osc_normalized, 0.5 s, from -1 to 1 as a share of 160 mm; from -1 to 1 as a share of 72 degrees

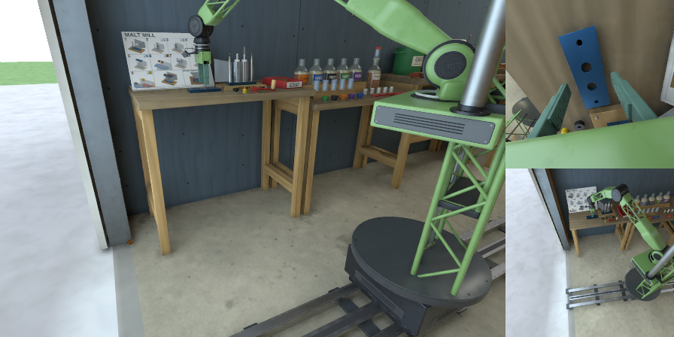R 997 282 843, 0 0 -100, 95 -32 0, 71. Base. Camera -192 1126 1018, 65 -65 -40, -70 -71 1

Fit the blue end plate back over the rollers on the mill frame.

[-0.003, 0.000, -0.212, 0.000, 0.000, 0.000, -0.36, 0.000, 0.000, 0.000]
